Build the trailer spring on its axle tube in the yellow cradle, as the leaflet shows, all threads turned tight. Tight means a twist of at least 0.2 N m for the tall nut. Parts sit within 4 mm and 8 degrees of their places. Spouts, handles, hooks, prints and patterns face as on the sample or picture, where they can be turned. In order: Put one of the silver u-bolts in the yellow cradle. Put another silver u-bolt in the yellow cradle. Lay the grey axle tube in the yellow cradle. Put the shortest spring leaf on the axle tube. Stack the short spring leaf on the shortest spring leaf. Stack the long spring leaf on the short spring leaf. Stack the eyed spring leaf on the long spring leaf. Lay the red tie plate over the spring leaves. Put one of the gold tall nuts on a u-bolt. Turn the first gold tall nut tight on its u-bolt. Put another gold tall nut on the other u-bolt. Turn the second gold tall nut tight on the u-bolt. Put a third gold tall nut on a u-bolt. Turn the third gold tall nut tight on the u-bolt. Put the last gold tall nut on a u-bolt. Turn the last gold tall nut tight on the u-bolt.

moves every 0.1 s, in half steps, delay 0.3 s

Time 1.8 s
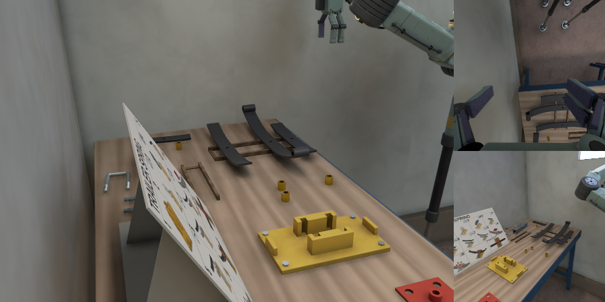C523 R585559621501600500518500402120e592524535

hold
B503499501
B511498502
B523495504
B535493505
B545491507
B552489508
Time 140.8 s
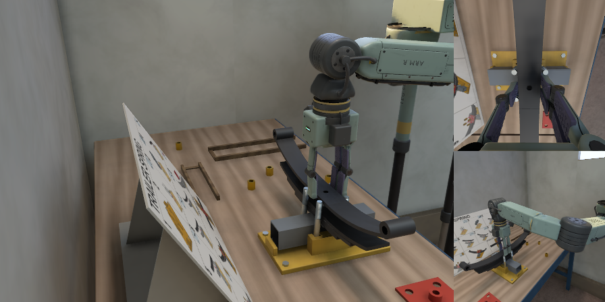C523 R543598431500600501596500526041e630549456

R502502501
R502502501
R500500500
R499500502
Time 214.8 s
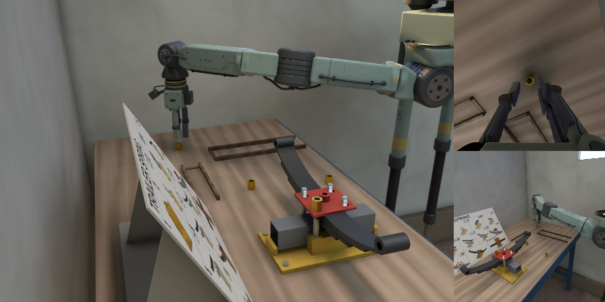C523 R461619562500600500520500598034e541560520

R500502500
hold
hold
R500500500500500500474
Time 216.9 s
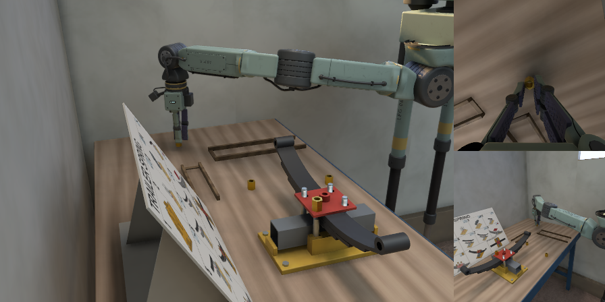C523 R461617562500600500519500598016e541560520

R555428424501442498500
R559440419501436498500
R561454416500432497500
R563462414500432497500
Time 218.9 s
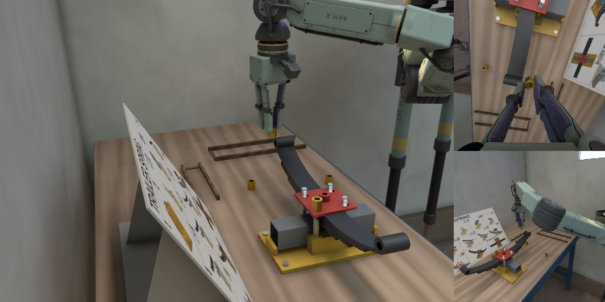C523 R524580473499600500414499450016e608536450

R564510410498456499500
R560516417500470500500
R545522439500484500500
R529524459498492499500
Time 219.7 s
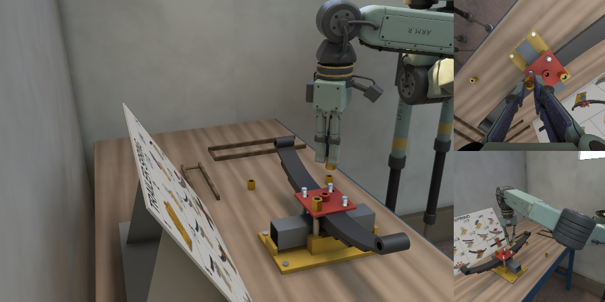C523 R547585441500600500455500411016e636539446

hold
hold
hold
R500502497
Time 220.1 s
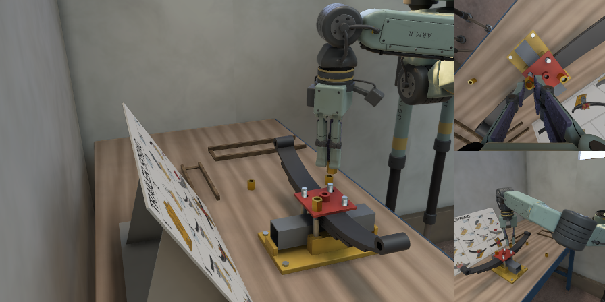C523 R547586441500600500455500411016e636540446

R498504496
R500508497
R500510500
R500510500
R500510500
R500510500
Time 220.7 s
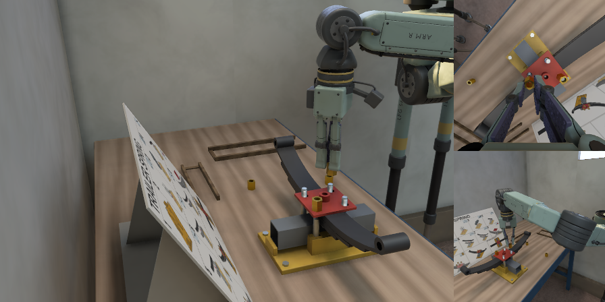C523 R547587440500600500454500411016e636540446

R500510500
R500510500
R500510500
R500510500
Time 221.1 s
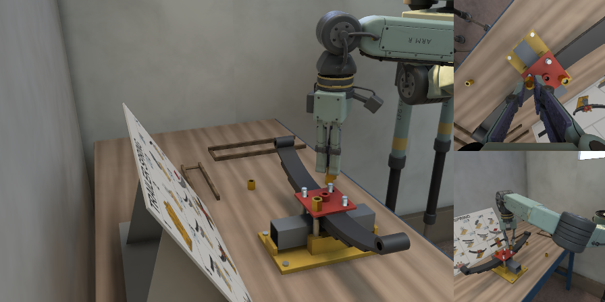C523 R547590440500600500454500411016e637541445

R500508500
R500508500
R500510500
R500510500
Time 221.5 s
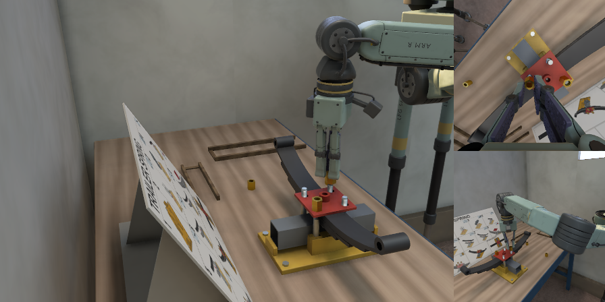C523 R547592440500600500454500411016e637542445

R500510500
R500510500
R500510500
R500510500
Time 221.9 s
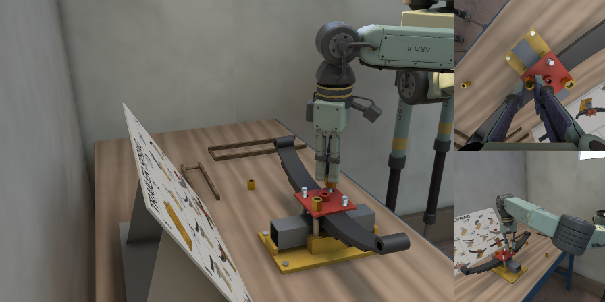C523 R547594440500600500454500411016e637543445

R500500500
hold
hold
hold
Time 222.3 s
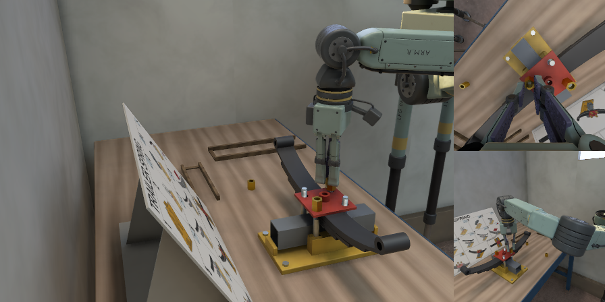C523 R547595440500600500455500411016e637544445

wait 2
R502500501500544500500
R502500504500590500500
R505500504500608500500
R505500504500606500500
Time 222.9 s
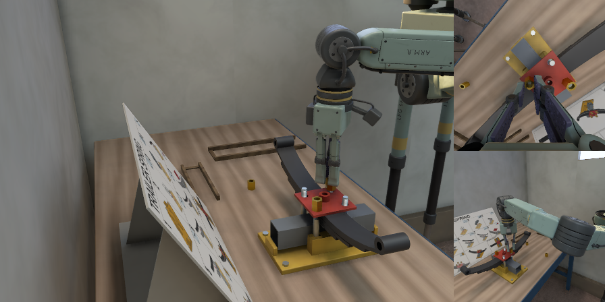C523 R547595440500600500454500411016e637543445

R506500502500606500500
R504500501500608500500
R506500499500606500500e501508498
R506500499501604498500
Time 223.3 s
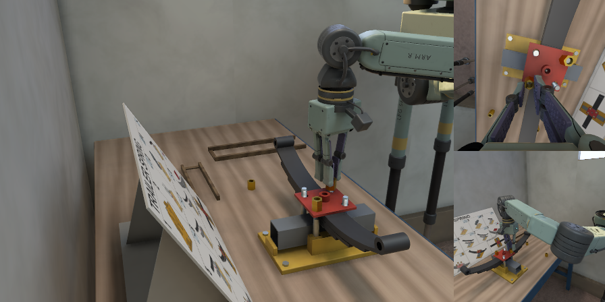C523 R548595441500600500407500463016e637549443

R506500499501606498500e500510497
R504500498498606499500e503490503
R504500495498608499500
R504500495500606500500
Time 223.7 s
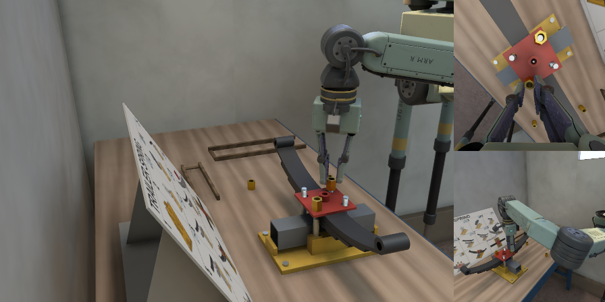C523 R549595441500600500409499541016e638552442

R502500494500608500500e503492503
R501500496498606499500
R499500494498608499500
R499500494500608500500e499494502
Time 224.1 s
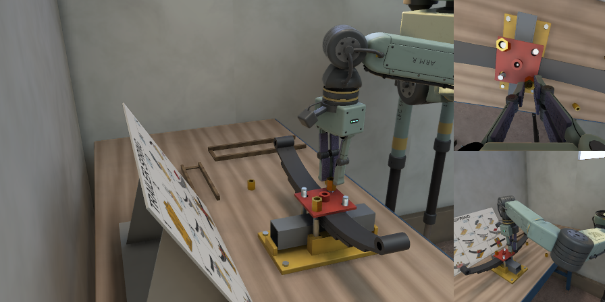C523 R550595440499600500466499594016e639553442

R499500494498608499500
R497500495498608499500
R497500495498606499500e493500499
R495500496500606500500e497486503
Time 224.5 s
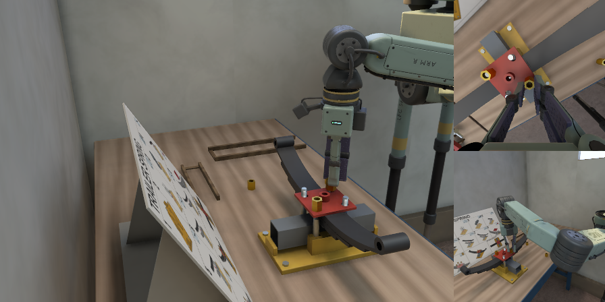C523 R550595439500600501544500590016e639552442

R497500497500606500500
R496500499498606499500e494498501
R496500499500606500500e497490503
R494500501500608500500
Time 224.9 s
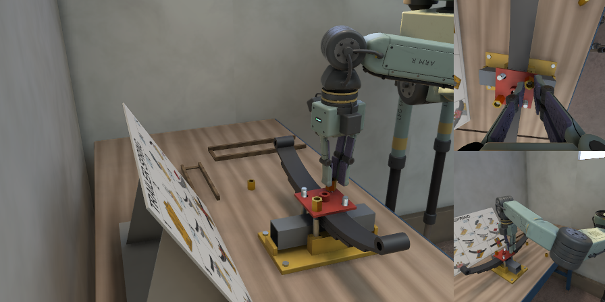C523 R549596438500600501595500531016e638552442

R496500502498606499500
R496500502500604500500e497496500
R497500503500594500500
R497500503499576502500e500500500
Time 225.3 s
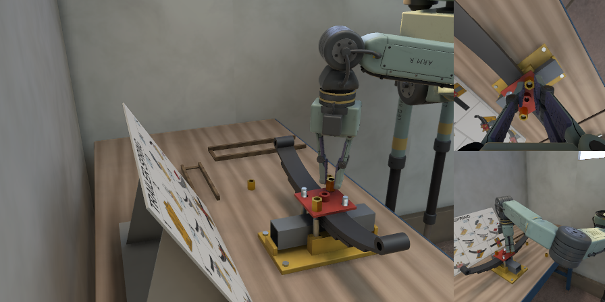C523 R548596438500600501588500453016e636552442

R499500502500548500500
R500500500500522500510
hold
R500500500
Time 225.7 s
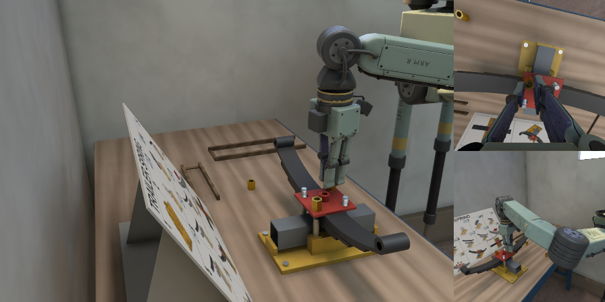C523 R547596439500600501539500408016e636553442

hold
R500500500500492500500
R501500498500454500500
R503500497500412500500
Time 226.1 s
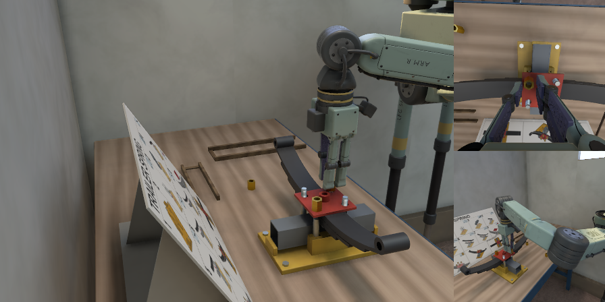C523 R547596439500600501529500404027e636553442

R504500495500394500500
R504500495500388500500
R505500497500386500500
R507500498500386500500
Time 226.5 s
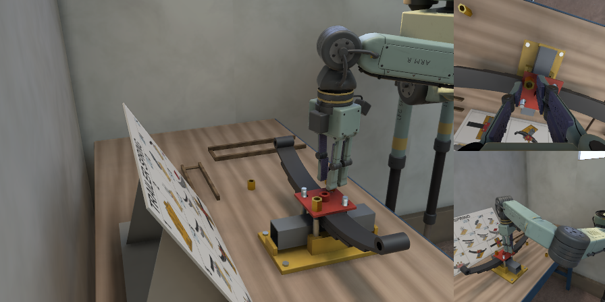C523 R547596439500600500559500419027e636551442

R506500499502386501500
R504500501502390501500e509488505
R506500502500390500500e507492504
R505500504500390500500e504500501
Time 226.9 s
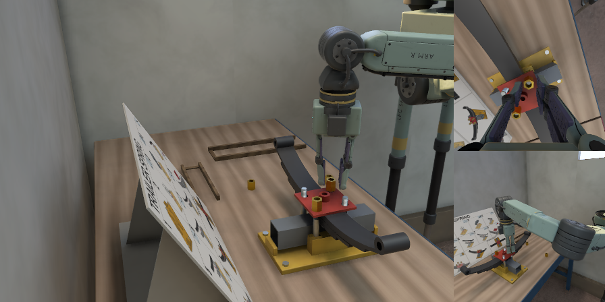C523 R548596438500600500600500491027e638545444

R505500504500390500500e506502499
R503500505500388500500e504498501
R503500505500386500500e503502500
R501500506500388500500
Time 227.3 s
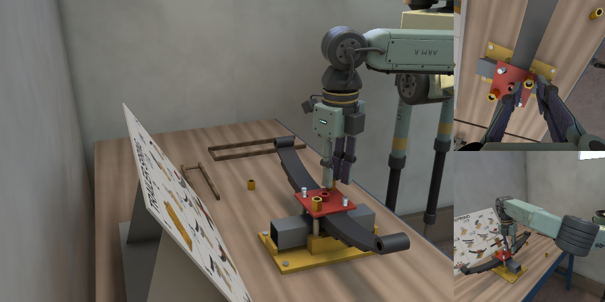C523 R549596438500600500574500567027e639543445

R499500504502386501500e501504498
R499498504502390501500e498504499
R498500506500388500500e497504497
R496500505500388500500e496500499
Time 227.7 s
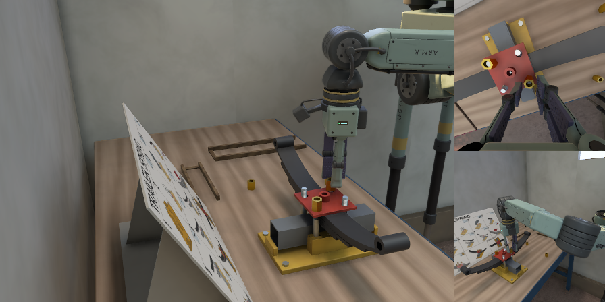C523 R550596440500600500499500600027e640542446

R495500503500388500500e496496502
R496502502500388500500e494504498
R496500502500388500500
R494500501502388501500e494504498
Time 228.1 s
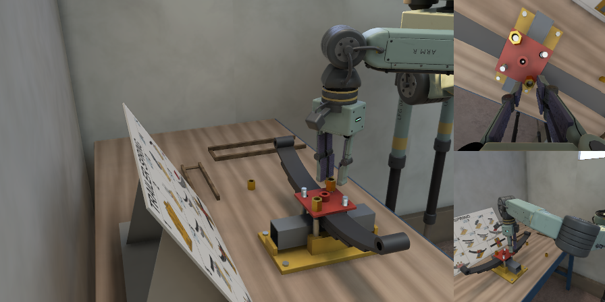C523 R549595441500600500425500566027e640543445

R493500499502388501500e493502499
R494500498502390501500e494504498
R497498497500410500500e495508496
R498500499500436500483
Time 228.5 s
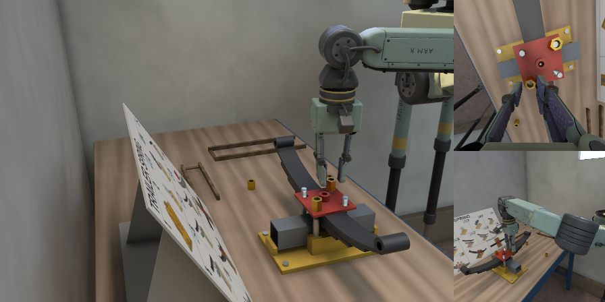C523 R548596441500600500401500490027e639542445

R498502499500466500500
hold
hold
hold
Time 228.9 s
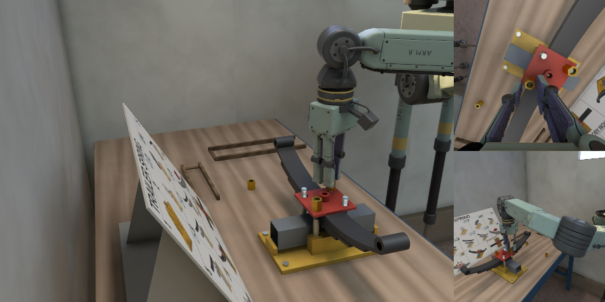C523 R547596441500600500428500430025e638543445

hold
hold
hold
hold
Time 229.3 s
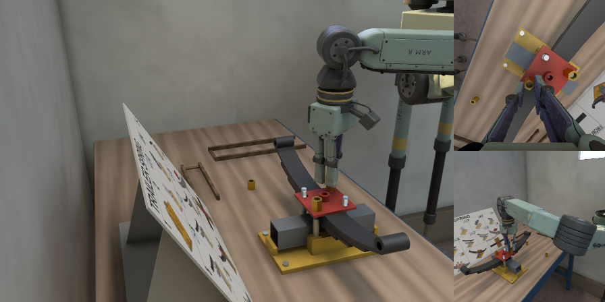C523 R547596440500600500432500427017e638543445

hold
R502500501500544500500
R503500503500590500500
R505500504500610500500
R506500502500610500500e499536489
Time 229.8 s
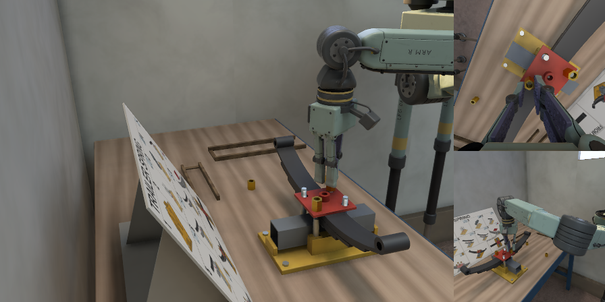C523 R547596440500600500432500427017e638543445

R506500502500608500500
R506500499498610499500
R506500499500612497500e500508497
R504500498500612497500e502496501
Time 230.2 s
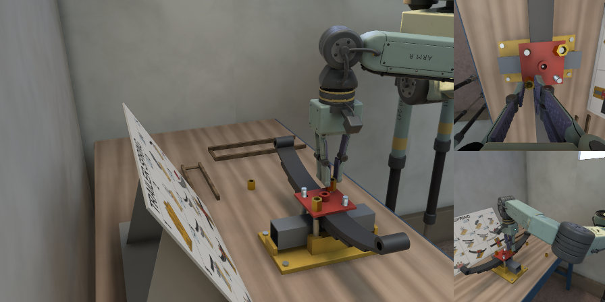C523 R548596441499600500400499492017e638549443

R505500497498608499500
R504500495498610499500e503494503
R504500495498608499500
R502500494498608499500e497508497
